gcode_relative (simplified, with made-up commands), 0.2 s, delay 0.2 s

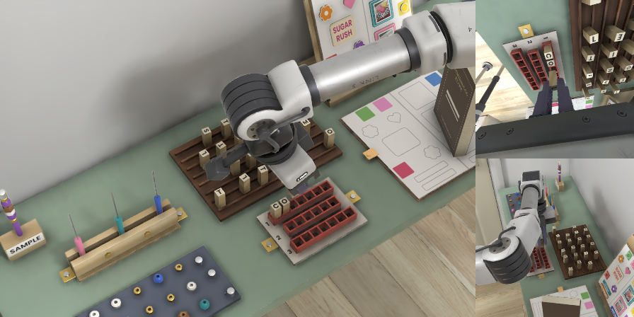R 707 65 832, -5 -34 -94, 99 -16 0, 11. Camera 247 573 1769, 46 -40 -79, -67 -74 -2

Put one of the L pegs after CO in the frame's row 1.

G91 G1 X-0.1 Y0.0 Z-9.9 A0.0 B0.0 C-0.3 S6.6
